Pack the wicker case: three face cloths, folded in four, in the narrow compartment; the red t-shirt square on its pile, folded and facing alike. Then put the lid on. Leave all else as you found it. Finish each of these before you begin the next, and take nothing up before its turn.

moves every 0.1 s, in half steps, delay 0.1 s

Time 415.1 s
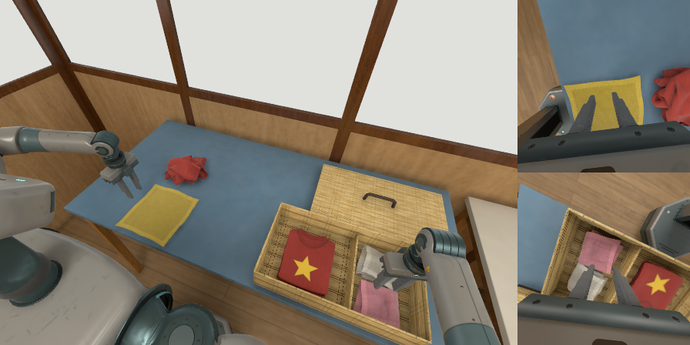C546 R593684314498600502400498505042e573619232 L369697409500600500537500593040e287615389

R456462529498472497500
R466470521498480497500
R477480515499484498500
R488488507
hold
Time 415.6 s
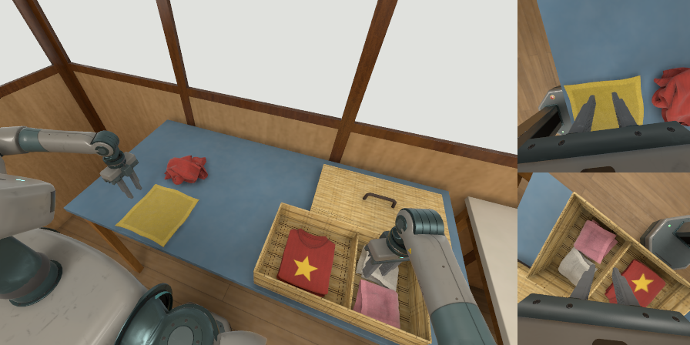C546 R586677320501600500401501487042e574619236 L369697409500600500537500593040e287615389

hold
R497498500
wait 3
R493498500
R487498503500498500500
R476498508500496500500
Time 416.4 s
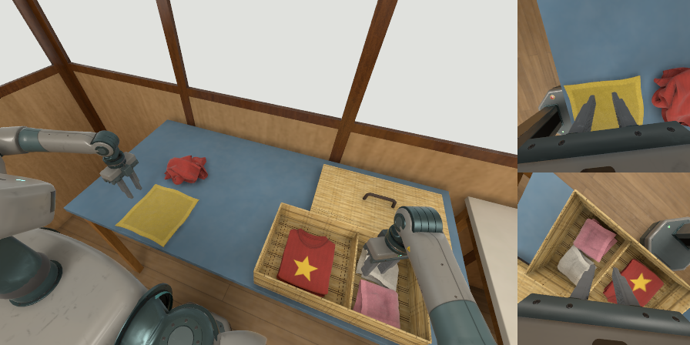C546 R585677320500600500401500486042e574619236 L369697409500600500537500593040e287615389

R467498513500492500500
R455498517500490500500
R443498521500488500500
R432500527500486500500
R423500531500484500500
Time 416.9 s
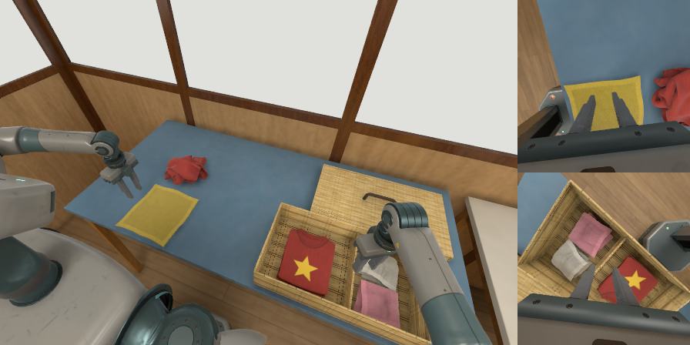C546 R577677324500600500402500480042e575619240 L369697409500600500537500593040e287615389

R414500536500482500500e510496545 Le503500500
R405498538500480500500
R398498541500478500500
R392498543500478500500
R385500548501476502500
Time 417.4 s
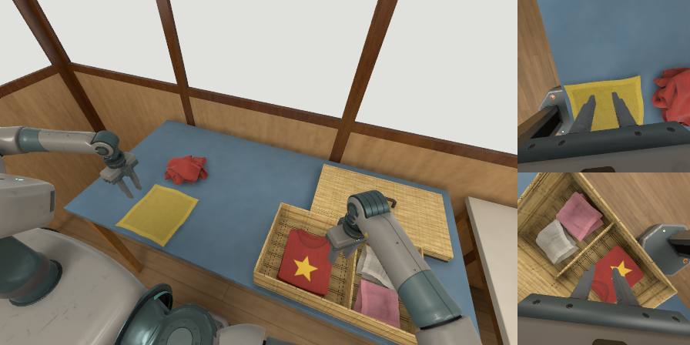C546 R558677332501600500406501466042e577619251 L369697409500600500537500593040e287615389

R381500549501476502500e506498599
R375500551501474502500e503496609
R373500552500474500500e498494625
R371500552500474500500e493496632
R369500553498474501500e485494641
